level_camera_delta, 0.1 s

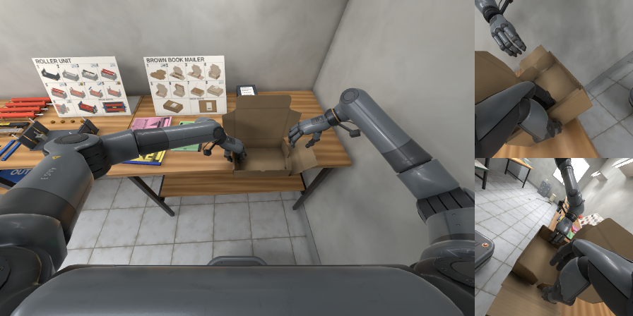R 260 512 440, -8 100 1, -99 -8 7, 45, tips 16 16 124, 26 77 124, 6 77 125, -15 78 121. L -11 616 436, 0 100 0, -100 0 -6, 17, tips 17 -31 122, 25 -65 124, 6 -66 124, -14 -66 120. Base. Head 0 54. Camera 647, 0 81 59, 100 0 0

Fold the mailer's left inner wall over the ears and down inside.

R500500500500500500501t500500500i500500500m500500500r500500500 L499501500500500500483t503474490i499515495m500509497r500502499 B500500500
